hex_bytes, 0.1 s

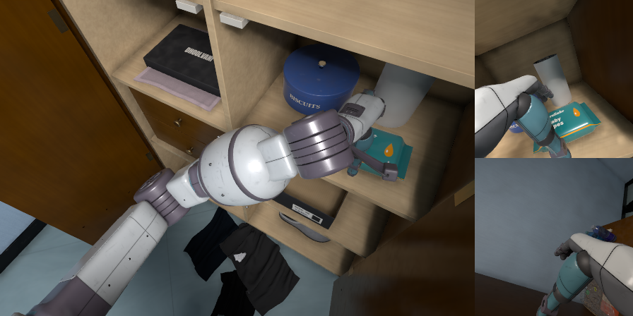R 448 307 -151, -1 -1 100, 98 18 1, 119, tips 21 -14 152, 30 130 154, 6 130 155. L 225 532 351, 32 94 14, -44 27 -86, 119, tips 21 14 152, 30 -129 154, 5 -130 155. Camera 1550, -7 86 51, 100 9 0

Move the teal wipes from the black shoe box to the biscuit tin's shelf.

8007FF8028018008000008008008008008008008008008007FA8D17968698007F5000800800800800800800800800800
